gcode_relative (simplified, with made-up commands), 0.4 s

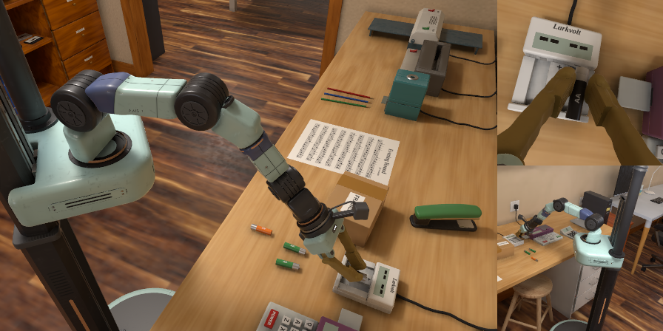R 466 -314 70, 48 -49 -73, -72 -69 -1, 11. Camera 129 -643 703, 26 71 -66, 94 -34 0

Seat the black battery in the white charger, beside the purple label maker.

G91 G1 X2.9 Y-2.4 Z-6.6 A-0.4 B0.3 C1.7 S0.2
